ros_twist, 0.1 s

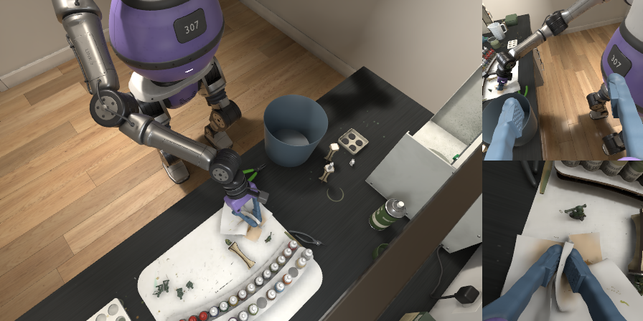R 722 -211 20, 57 3 -82, 5 -100 0, 2. L 387 200 432, -14 -87 -46, -99 10 13, 100. Camera 899 -431 862, -37 33 -87, 65 76 1

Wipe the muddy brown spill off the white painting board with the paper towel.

right_twist: {linear: {x: 0.020, y: -0.067, z: 0.000}, angular: {x: 0.01, y: -0.12, z: 0.02}}
right_gripper: {position: 0.003}
left_twist: {linear: {x: 0.000, y: 0.001, z: 0.000}, angular: {x: 0.00, y: 0.00, z: 0.00}}
left_gripper: {position: 0.100}
